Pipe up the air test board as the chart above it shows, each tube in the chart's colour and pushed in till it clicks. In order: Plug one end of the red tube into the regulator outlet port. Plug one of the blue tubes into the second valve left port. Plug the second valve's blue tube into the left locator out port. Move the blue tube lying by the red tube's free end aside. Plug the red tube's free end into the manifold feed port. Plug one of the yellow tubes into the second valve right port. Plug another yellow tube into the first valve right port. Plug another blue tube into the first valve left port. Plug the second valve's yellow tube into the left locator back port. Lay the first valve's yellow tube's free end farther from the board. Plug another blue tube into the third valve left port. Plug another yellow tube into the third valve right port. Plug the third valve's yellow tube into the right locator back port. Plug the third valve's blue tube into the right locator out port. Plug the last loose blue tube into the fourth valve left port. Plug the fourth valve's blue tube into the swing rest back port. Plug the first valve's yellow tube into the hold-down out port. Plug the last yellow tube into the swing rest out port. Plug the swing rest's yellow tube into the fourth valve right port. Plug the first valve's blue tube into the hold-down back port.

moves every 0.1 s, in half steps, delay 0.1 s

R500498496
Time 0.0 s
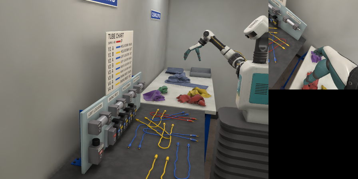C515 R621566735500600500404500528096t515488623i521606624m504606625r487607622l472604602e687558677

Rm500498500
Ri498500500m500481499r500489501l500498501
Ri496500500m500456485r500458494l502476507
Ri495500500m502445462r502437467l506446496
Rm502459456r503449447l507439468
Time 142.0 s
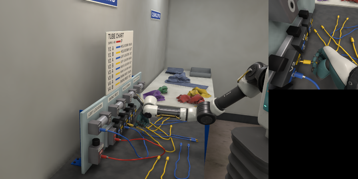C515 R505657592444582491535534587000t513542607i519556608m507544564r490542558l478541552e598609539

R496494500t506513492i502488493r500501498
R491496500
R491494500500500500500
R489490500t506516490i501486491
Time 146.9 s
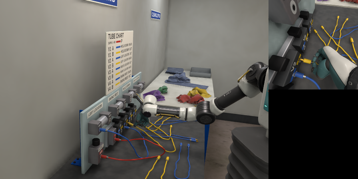C515 R505656591444582491535534587000t513542608i519557609m507544570r490541562l478540556e597609539

hold
R502498496t505507496r500500499
R496496498m500500499l501500499
R491496500t505508495i501493496m500500498r500500498
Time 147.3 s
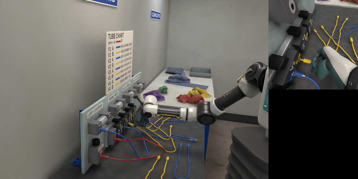C515 R505656591444582491535534587000t513542608i519557609m507544570r490541563l478540556e597609538

R491496500i501492496r500500498l500500498
R491494500t505506497i501494497
Rl501500500
Rm500500501r500500501l501500501
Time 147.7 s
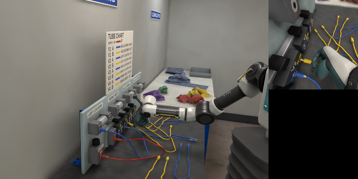C515 R504656592444582491535534587000t513542608i519557609m507544568r490541561l479540555e595608538

hold
Rl500500501
hold
hold
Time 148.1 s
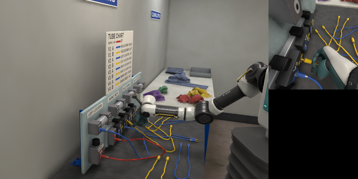C515 R503656592444582491535534587000t513542608i519557609m507544569r490541562l479540556e595608537

hold
hold
hold
hold
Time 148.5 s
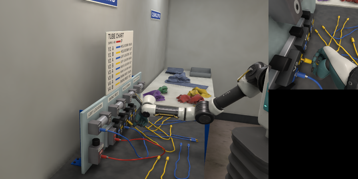C515 R503656592444582491535534587000t513542608i519557609m507544569r490541562l479540556e595608537

hold
hold
hold
hold
